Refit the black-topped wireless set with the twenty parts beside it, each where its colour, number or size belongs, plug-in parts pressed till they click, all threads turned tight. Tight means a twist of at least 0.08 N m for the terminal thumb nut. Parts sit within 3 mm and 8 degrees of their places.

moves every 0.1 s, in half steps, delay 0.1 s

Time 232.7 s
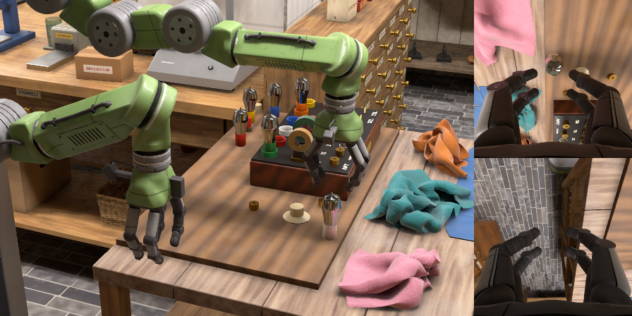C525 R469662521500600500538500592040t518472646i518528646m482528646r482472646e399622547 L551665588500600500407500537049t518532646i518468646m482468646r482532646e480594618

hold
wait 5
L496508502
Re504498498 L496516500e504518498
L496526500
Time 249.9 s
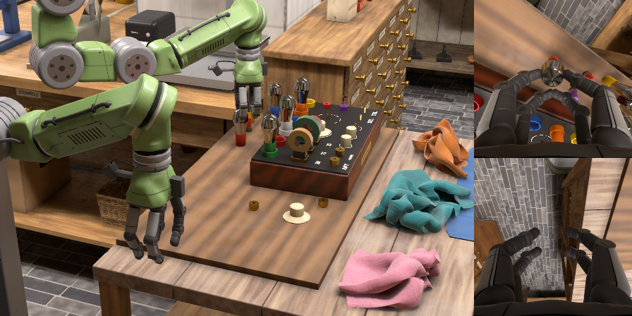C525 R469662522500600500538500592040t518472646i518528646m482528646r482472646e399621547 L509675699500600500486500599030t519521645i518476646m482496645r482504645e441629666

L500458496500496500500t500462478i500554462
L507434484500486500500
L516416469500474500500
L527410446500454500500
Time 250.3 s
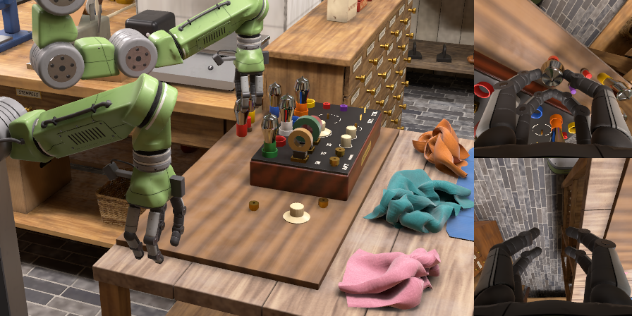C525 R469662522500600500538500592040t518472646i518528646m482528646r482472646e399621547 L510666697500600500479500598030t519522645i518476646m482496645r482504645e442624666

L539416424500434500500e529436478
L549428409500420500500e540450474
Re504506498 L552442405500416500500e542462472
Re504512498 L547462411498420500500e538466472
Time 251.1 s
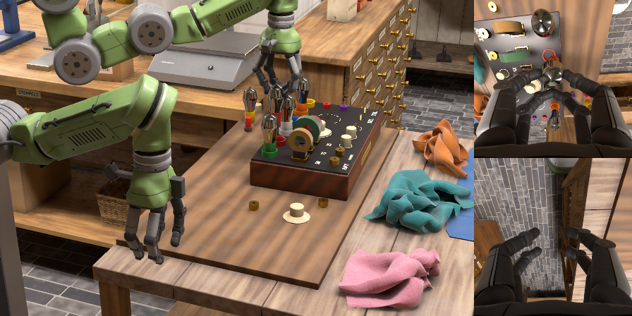C525 R469663521500600500538500592040t518472646i518528646m482528646r482472646e399622547 L528648666500600501409500540030t519522645i518476646m482496645r482504645e455608656

L500528492498492500500
L498520498498498500500
L498506500
hold
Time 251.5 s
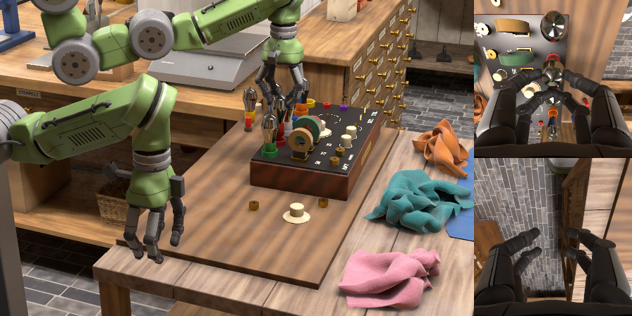C525 R469662522500600500538500592040t518472646i518528646m482528646r482472646e399622547 L529652665500600500407500537030t519522645i518476646m482496645r482504645e455610655

hold
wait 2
L496500500
L496500502
hold
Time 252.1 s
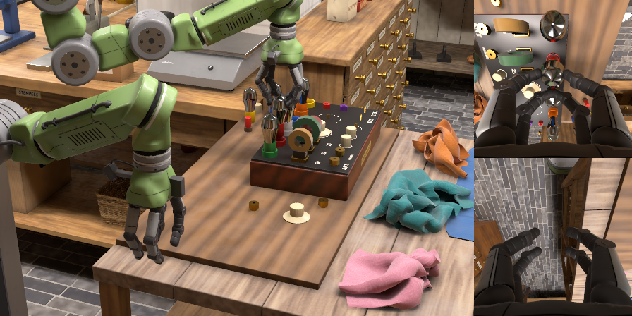C525 R469662521500600500538500592040t518472646i518528646m482528646r482472646e399622547 L528652665500600500407500537030t519522645i518476646m482496645r482504645e455611656

hold
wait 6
L498500498500500498500
L496504498
L496508500500500498500
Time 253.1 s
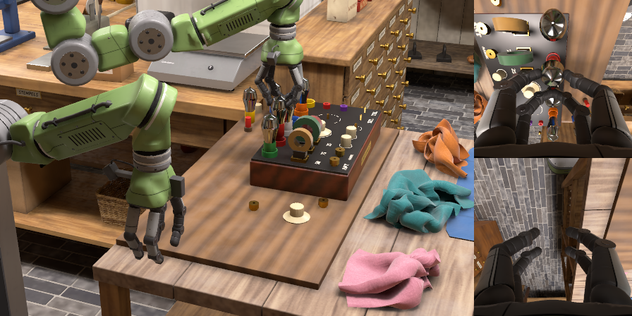C525 R469662522500600500538500592040t518472646i518528646m482528646r482472646e399622547 L528653665501600500407501537030t519522645i518476646m482496645r482504645e454611656

L498510500
L498518500
L496522500
L496526500
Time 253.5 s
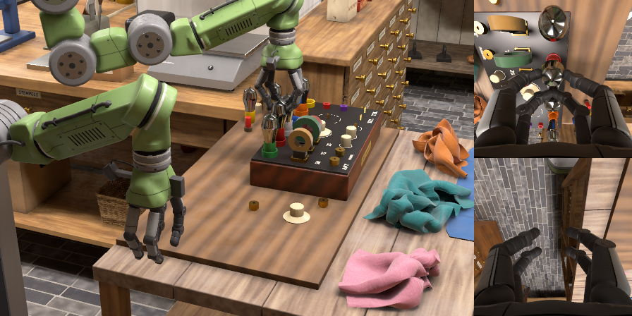C525 R469662522500600500538500592040t518472646i518528646m482528646r482472646e399622547 L528657666501600500407501537030t519522645i518476646m482496645r482504645e454614655

L498526500
L498530498
L498536500
L498538500
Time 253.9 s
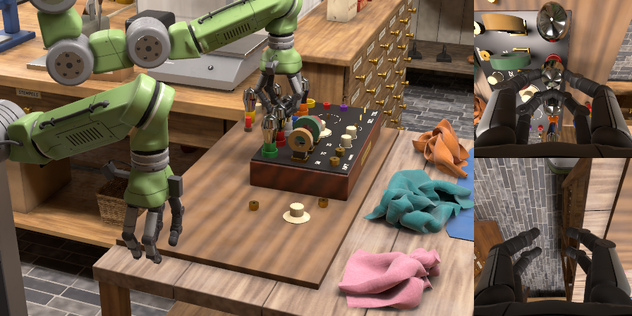C525 R468662521500600500538500592040t518472646i518528646m482528646r482472646e400622547 L528658665502600500407502537030t519521645i518475646m482496645r482504645e454615656

L498534500
L498520500
L498508500
L500498500
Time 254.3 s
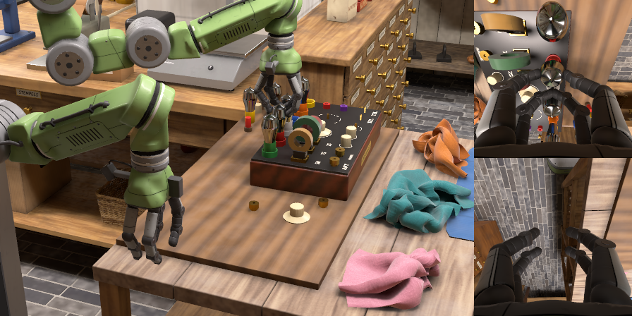C525 R468662521500600500538500592040t518472646i518528646m482528646r482472646e400622547 L528658666502600499407502537030t519521645i518475646m482496645r482504645e454615656

L498490498
L498490498
L498490500
hold
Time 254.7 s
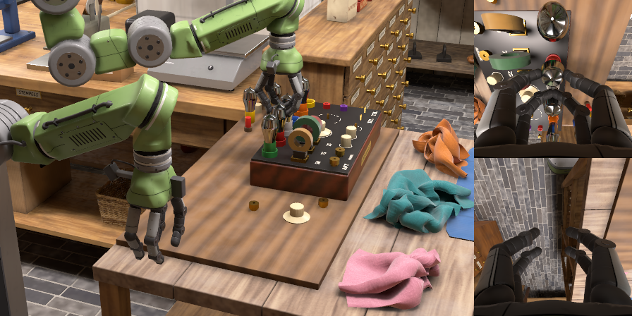C525 R469662522500600500538500592040t518472646i518528646m482528646r482472646e400622547 L528658666501600500407501537030t519522645i518476646m482496645r482504645e454614655

hold
hold
Lt500479492i500532487m500528483r500472483
Lt500499500i500501500m500501500r500499500
Lt500501500i500499500m500499500r500501500
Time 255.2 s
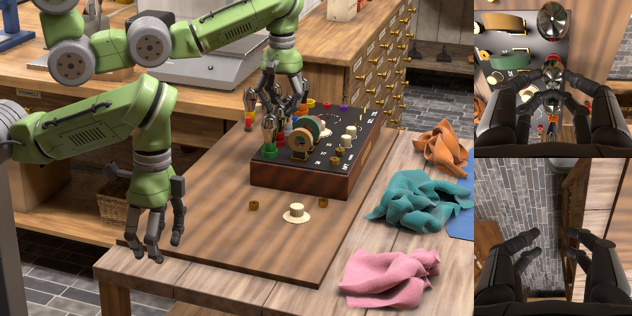C525 R469662522500600500538500592040t518472646i518528646m482528646r482472646e399622547 L528658666501600500407501537030t519522646i518476646m482495645r482505645e453614655

Lt500501499i500499499m500499499r500501499
L496498498t500501499i500498499m500499499r500501499
Lt500502500i500497500m500499500r500501500
Lt500509501i500492501m500487501r500513501
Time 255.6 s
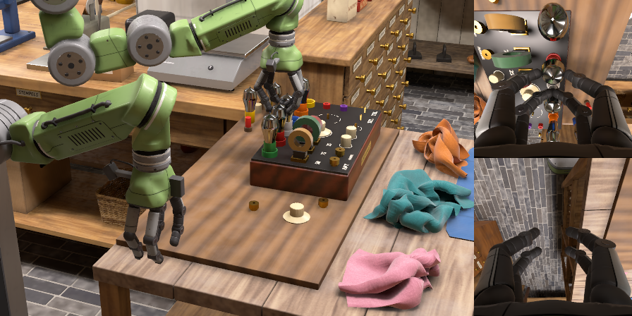C525 R469662521500600500538500592040t518472646i518528646m482528646r482472646e399622547 L528656666501600500407501537034t519524645i518474646m482493645r482507645e454614655

Lt500509501m500480501r500520501
Lt500506501i500496500m500480501r500520501
Lt500501501i500501500
Lt500498500i500503500
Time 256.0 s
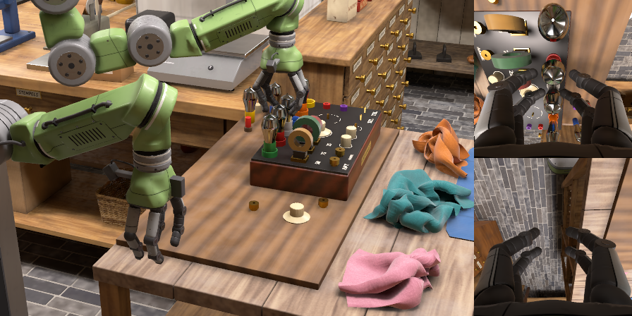C525 R469662522500600500538500592040t518472646i518528646m482528646r482472646e399622547 L528657665501600500407501537050t519533647i518468647m482474646r482526646e454614655

Lt500497500
R492494494 L498488500i500501500
R485486485 L498472500
R468486466e488502491 L496458496
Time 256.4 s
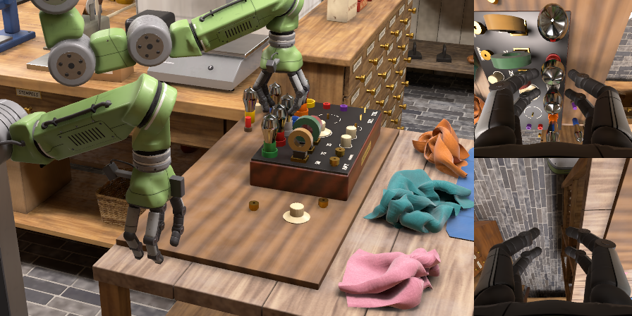C525 R468662521500600500538500592040t518472646i518528646m482528646r482472646e399621546 L529656666501600500407501537044t519530647i518470647m482471647r482529647e454612655

R449496443e479516487 L495456488
R438508430e473522484 L494462466
R440518432e475518486 L494468438e501482476
R453524447e481520491 L491476407t500498499i500504499m500503499r500497499e498492464
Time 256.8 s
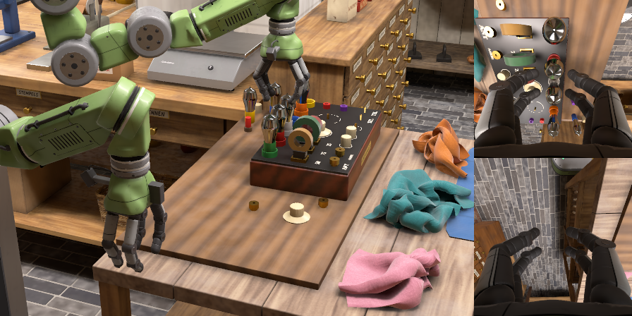C525 R458662509500600500538500592040t518472646i518528646m482528646r482472646e394625544 L528648661501600500407501537044t519530647i518470647m482471647r482530647e454607653

R472526468 L489484385t500491498i500513497m500513497r500487497
R487520487 L489492375500500502500t500497499i500504499m500504499r500496499
R494510496 L491496377t500491498i500513497m500513497r500487497
L490502391t500504502i500494502m500494502r500506502
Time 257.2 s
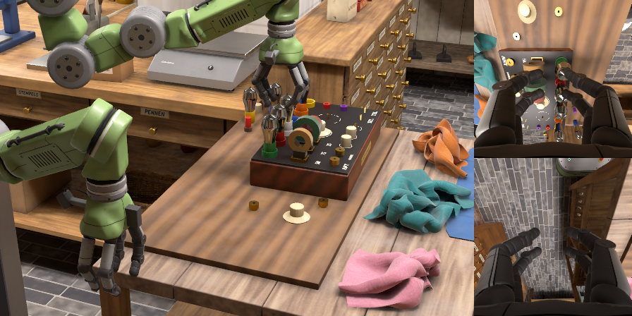C525 R453666503500600500538500593040t518472646i518528646m482528646r482472646e392628543 L527645637501600501407500537031t519525645i518478645m482478645r482522645e453605643

R498500502 L491506411
L494510440
L496516466t500502500
R498498502 L497516484
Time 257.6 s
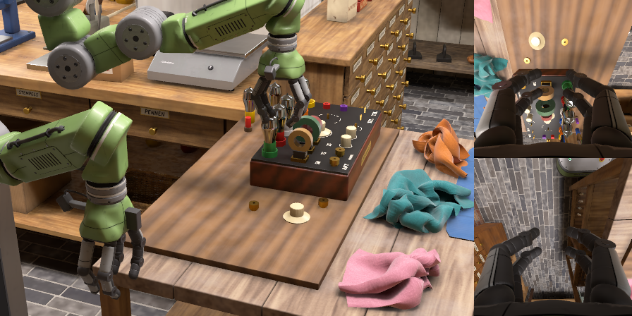C525 R453667503500600500538500593040t518472646i518528646m482528646r482472646e392628543 L526647621500600501407500537039t519528647i518473647m482473647r482527647e453605638

hold
hold
L498498502500500500500
hold
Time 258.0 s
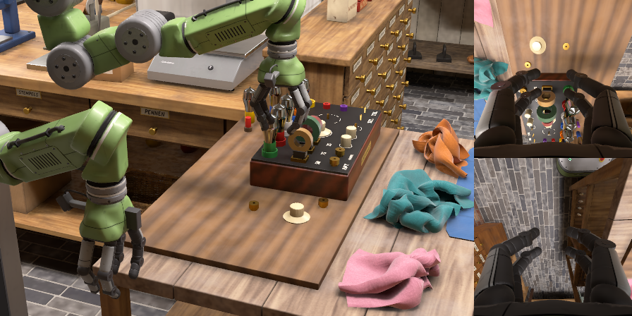C525 R453667504500600500538500592040t518472646i518528646m482528646r482472646e392628543 L525648620500600500407500537040t519528647i518472647m482473647r482528647e453606638

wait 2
R496498502
hold
L498498502
R498498500
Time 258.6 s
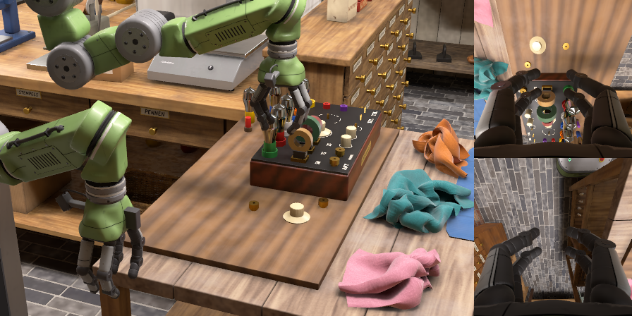C525 R453667504500600500538500592040t518472646i518528646m482528646r482472646e392628543 L526648620500600500407500537040t519528647i518472647m482473647r482528647e453606638

hold
R498498500
R498490500e502492498 L498492502e504492500
R498480502e502482498 L498480502e502482500
R498474502e502478500 L498474502e502476500
